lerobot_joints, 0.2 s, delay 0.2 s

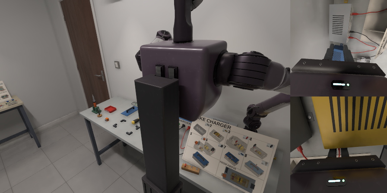R joints 68 31 -121 77 -43 -12 -47, 442 -201 827, 4 0 -100, 6 -100 0, 12. L joints 106 26 -120 122 -58 -19 -87, 431 60 1096, 35 -10 -93, -94 -5 -34, 28. Torso joints 924. Base. Camera -483 -362 1586, 61 68 -41, 72 -69 -9
{"right_j1.pos": 67.7, "right_j2.pos": 31.5, "right_j3.pos": -120.9, "right_j4.pos": 76.9, "right_j5.pos": -42.8, "right_j6.pos": -11.5, "right_j7.pos": -47.2, "right_grip.pos": 10, "left_j1.pos": 106.5, "left_j2.pos": 26.5, "left_j3.pos": -119.8, "left_j4.pos": 121.7, "left_j5.pos": -58.3, "left_j6.pos": -19.3, "left_j7.pos": -87.3, "left_grip.pos": 25, "t1.pos": 923.8, "forward.pos": 0.0, "left.pos": 0.0, "turn_left.pos": 0.0}

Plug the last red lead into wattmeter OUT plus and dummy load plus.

{"right_j1.pos": 67.7, "right_j2.pos": 32.5, "right_j3.pos": -120.9, "right_j4.pos": 78.3, "right_j5.pos": -41.8, "right_j6.pos": -12.3, "right_j7.pos": -47.2, "right_grip.pos": 26, "left_j1.pos": 106.5, "left_j2.pos": 26.5, "left_j3.pos": -119.8, "left_j4.pos": 121.9, "left_j5.pos": -58.4, "left_j6.pos": -19.4, "left_j7.pos": -87.1, "left_grip.pos": 25, "t1.pos": 923.9, "forward.pos": 0.1, "left.pos": 0.0, "turn_left.pos": 0.0}
